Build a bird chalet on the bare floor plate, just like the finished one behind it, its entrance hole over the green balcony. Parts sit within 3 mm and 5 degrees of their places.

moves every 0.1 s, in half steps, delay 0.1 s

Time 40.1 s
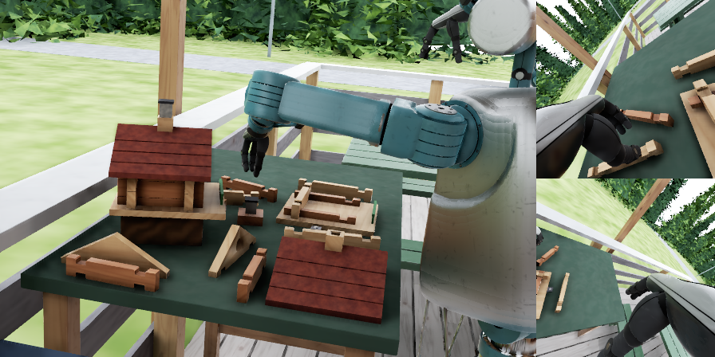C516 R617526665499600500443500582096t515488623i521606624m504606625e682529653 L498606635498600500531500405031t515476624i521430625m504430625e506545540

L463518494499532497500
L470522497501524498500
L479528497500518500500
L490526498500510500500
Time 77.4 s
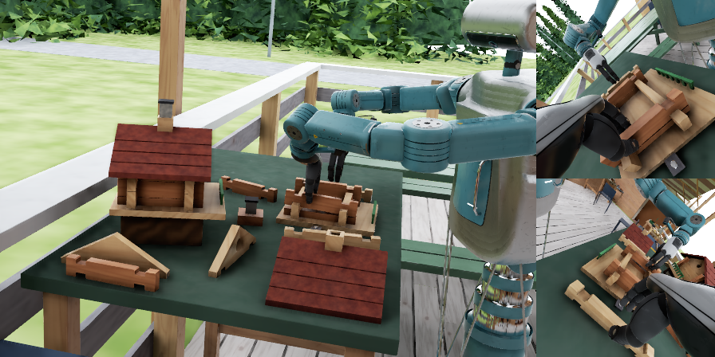C516 R558614668500600500472500404038t515520624i521573625m504573625e608567747 L535613608502600499479500402013t516467624i521439625m504439625e582563544

L500498496508500497500
L500498496510500498500
L500498496508500497500
L499502497
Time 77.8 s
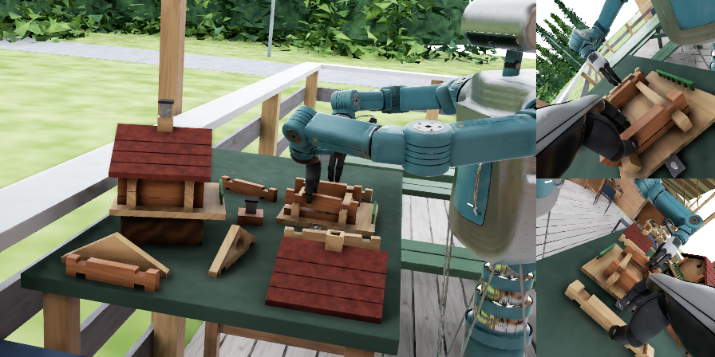C516 R558614668500600500472500404038t515520624i521573625m504573625e608567747 L535612608504600505479506402013t516467624i521439625m504439625e582564543

L498506499501500498500
L500508500
L500510500
hold
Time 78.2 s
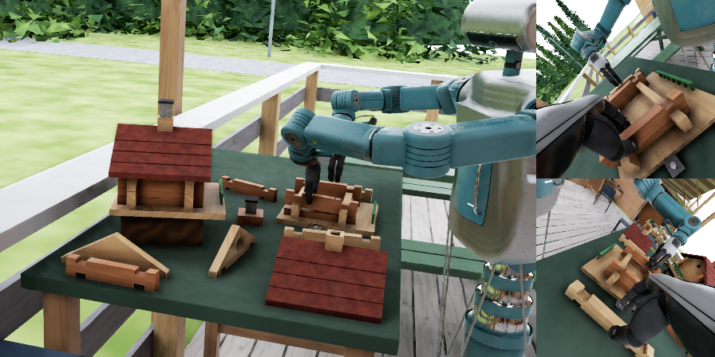C516 R558614668500600500472500404038t515520624i521573625m504573625e608567747 L535613607505600506479507403013t516467624i521439625m504439625e582565543

hold
Lt499491498i499507498
L500506500t500497500i500502500m500501500
L500504500t500501500i500499500m500499500
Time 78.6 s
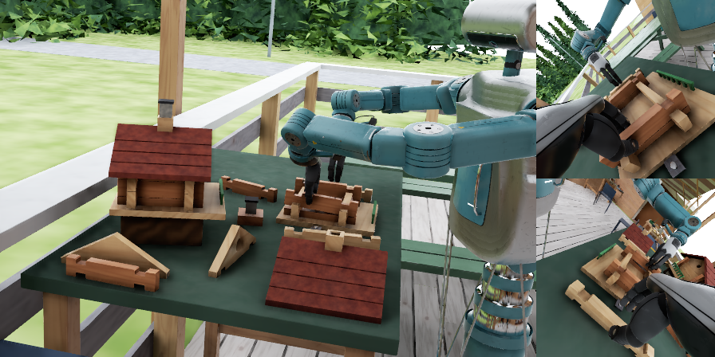C516 R558614668500600500472500404038t515520624i521573625m504573625e608567747 L535613607505600506479507403013t516467624i521439625m504439625e582565543

L501500498t500501500i500499500m500498500
L501484498t500502500i500498500m500498500
L502466496t500502500i500498500m500497500
L506454478500498500500t500505500i500494500m500494500
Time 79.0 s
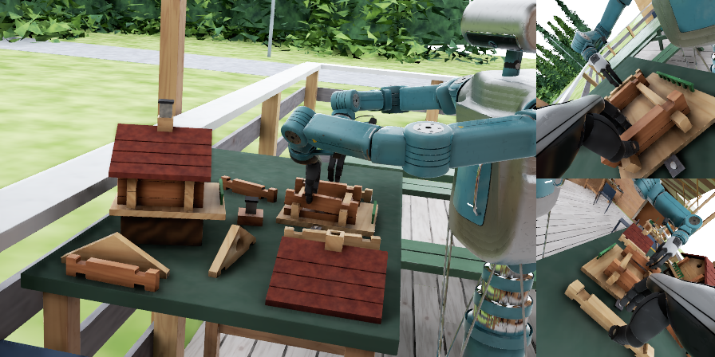C516 R558614668500600500472500404038t515520624i521573625m504573625e608567747 L535611607505600506479507402018t515470624i521436626m504437625e582564543

L513452455499496502500t500509500i500491500m500491500
L521466428496494503500t500508500e527478424
L527484406496492503500e540486411
L529502397496490503500m500498500e547494411
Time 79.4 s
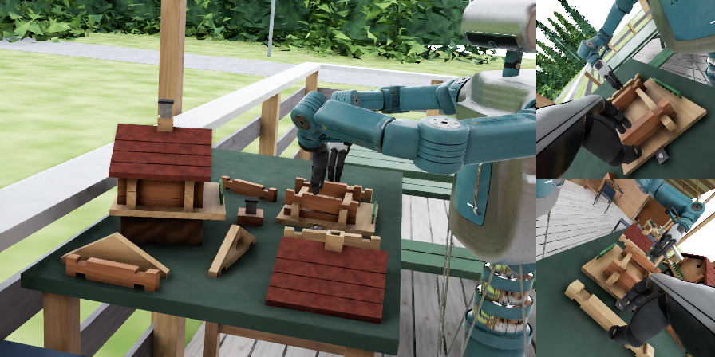C516 R558614668500600500472500404038t515520624i521573625m504573625e608567747 L538603595503600504482505402035t515478624i521428626m504428625e585560532

L528512398495490502500
L525522410495492502500t500501500
L521528424496494500500
L514536447497496501500
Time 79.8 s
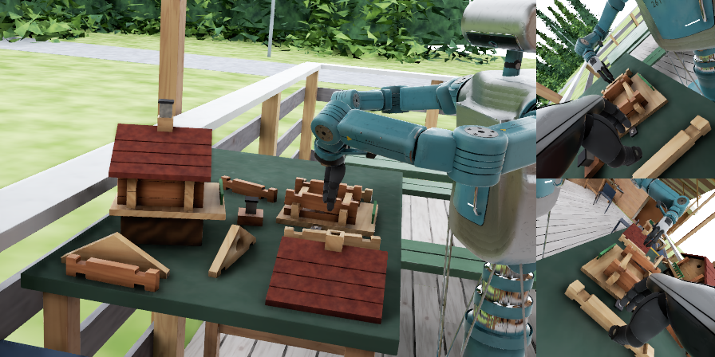C516 R558614668500600500472500404038t515520624i521573625m504573625e609567747 L544606574500600501489501401037t515479624i521427626m504427625e596560514

L508540469
L504532486498498499500
L502520496
L500510500
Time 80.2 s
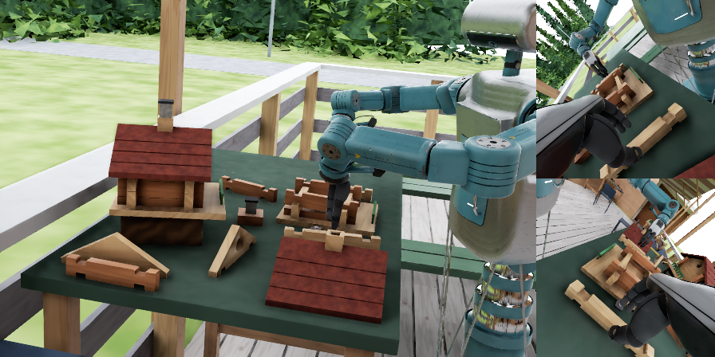C516 R558614668500600500472500404038t515520624i521573625m504573625e609567747 L546613568500600500491500400037t515479624i521427626m504427625e601563510

hold
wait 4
L499500502
hold
hold
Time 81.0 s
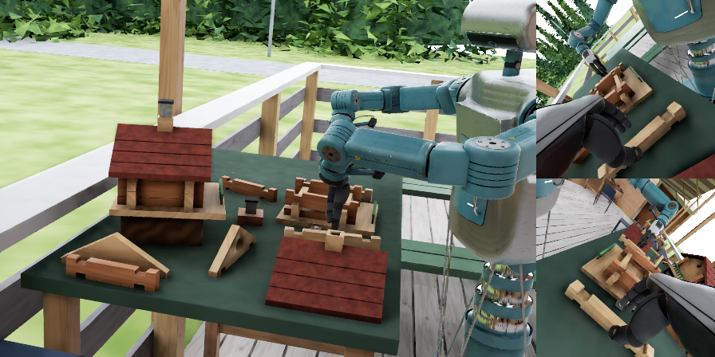C516 R558614668500600500472500404038t515520624i521573625m504573625e608567747 L546614568500600500491500400037t515479624i521427626m504427625e601564510

hold
L500512500
L502524501
L502532501
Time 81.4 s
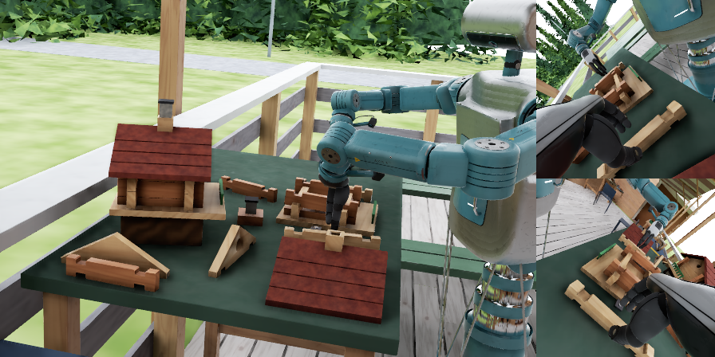C516 R558614668500600500472500404038t515520624i521573625m504573625e608567747 L546615568500600500491500400037t515479624i521427626m504427625e601564510

L500532500t500497500i500504500m500503500
L500524500t500495500i500506500m500505500
L500516500i500506500
Lt500496500i500506500m500505500
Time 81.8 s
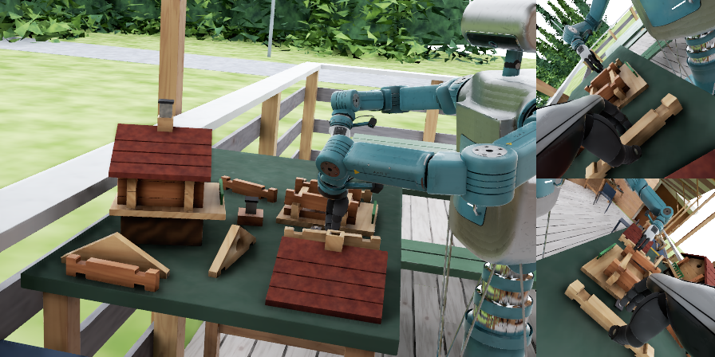C516 R558614668500600500472500404038t515520624i521573625m504573625e608567747 L546621568500600500491500400030t515476624i521432626m504430625e601567511

Lt500496500i500506500m500505500
Lt500496500i500506500m500505500
L500500500t500496500i500506500m500505500
Lt500496500i500507499m500505500
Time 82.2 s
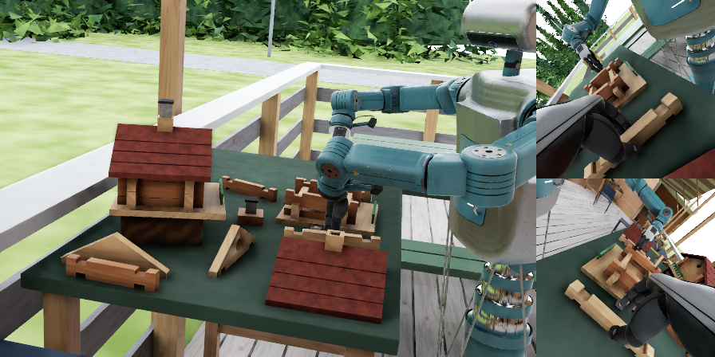C516 R558614668500600500472500404038t515520624i521573625m504573625e608567747 L546622568500600500491500400019t515472624i521438626m504436625e601567511

Lt500496500m500505500
Lt500501500i500501499m500505500
Lm500505500
Lt500494498i500504499m500500499
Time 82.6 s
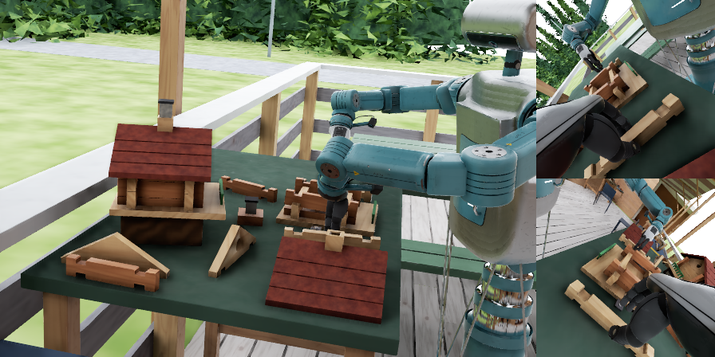C516 R558614668500600500472500404038t515520624i521573625m504573625e608567747 L546622568500600500491500400016t515472625i521441625m504441626e601567511

Lt501488497i500507498m500500499
L500498500t501484496i500509497m500502498
L499484502e499486497
L498466504500498500500t501487497
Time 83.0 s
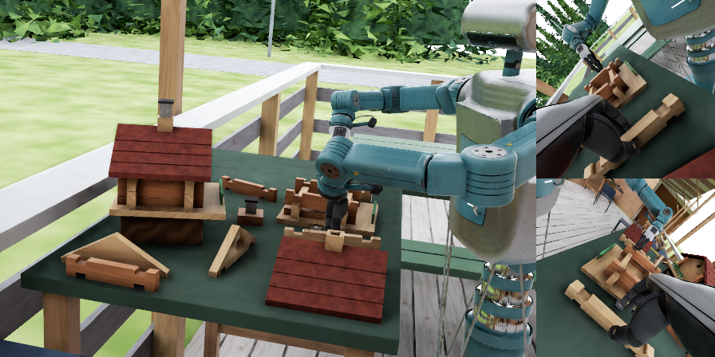C516 R558614668500600500472500404038t515520624i521573625m504573625e608567747 L546621568500600500491500400013t515470624i521442625m504440625e601567511

L498446514500492500500
L494432526500482500500
L491434538500472500500
L488442548500468500500
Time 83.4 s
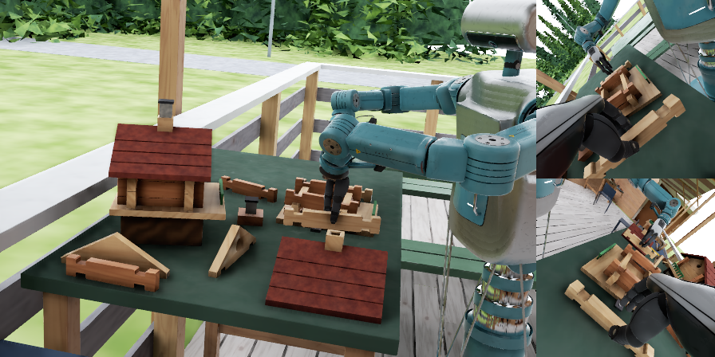C516 R558614668500600500472500404038t515520624i521573625m504573625e608567747 L545609572500600499501499400013t515470625i522442625m504440625e601562510

L489454552500466500500
L488464554500464500500e489472510
L487472551500462500500e488472512
L487476551500464500500e486474515
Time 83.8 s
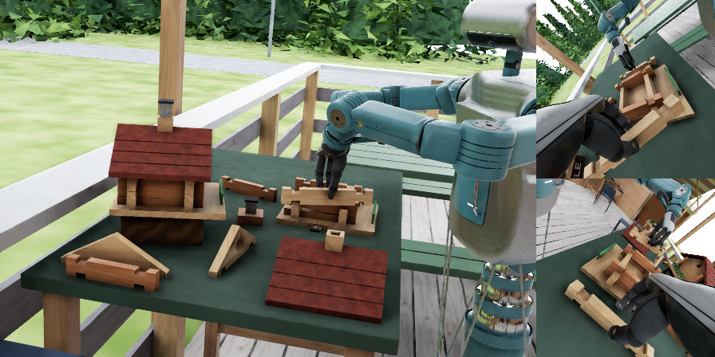C516 R558614668500600500472500404038t515520624i521573625m504573625e608567747 L542600584501600499527499404013t515470625i522442625m504440625e598556512

L488480554500464500500
L488480554500464500500
L489482552502464501500
L489486552502464501500
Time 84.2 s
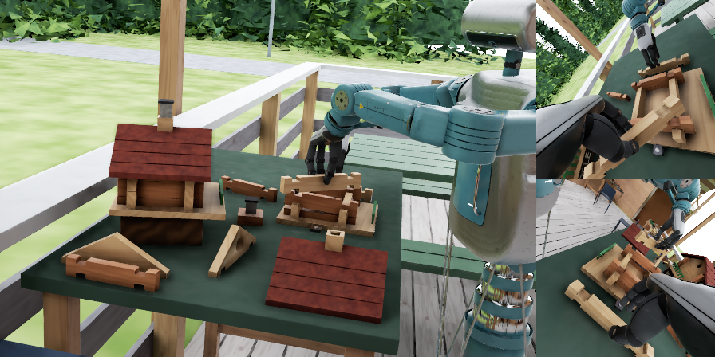C516 R558614668500600500472500404038t515520624i521573625m504573625e608567747 L539595595501600499552498415013t515470625i522442625m504440625e594551517

L487490551500464500500
L487492551500464500500
L489494552501462498500
L489494552501462498500e475478552
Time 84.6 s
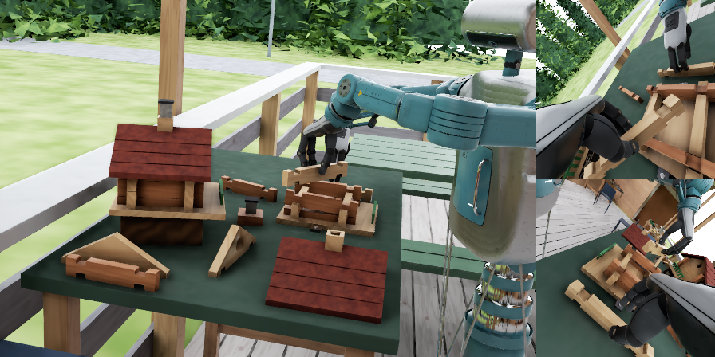C516 R558614668500600500472500404038t515520624i521573625m504573625e608567747 L536594606502600499573498432013t515470625i522442625m504440625e589547525

L489498552500464500500
L489502552500464500500
L489506552500464500500
L487508551500464500500
